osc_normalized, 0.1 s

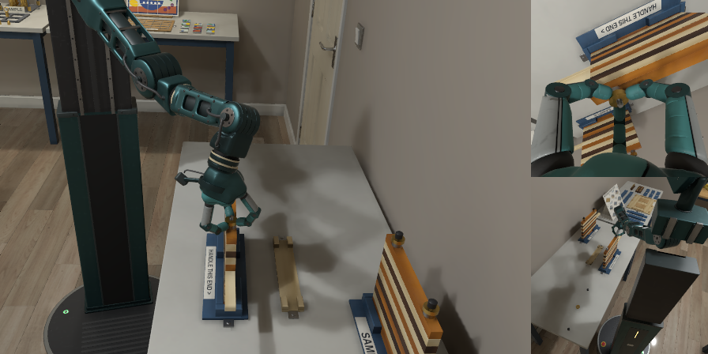R 570 277 222, -12 23 -97, -44 86 26, 21, tips 0 -20 135, 16 9 135, -16 9 135. Base. Camera 1446 61 864, -82 27 -50, 27 96 6

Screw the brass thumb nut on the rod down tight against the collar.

[0.003, 0.001, 0.000, 0.002, 0.003, -0.286, 0.92, 0.000, 0.006, -0.006, -0.007, -0.003, -0.009, 0.010, -0.006, -0.009, 0.000, 0.000, 0.000]
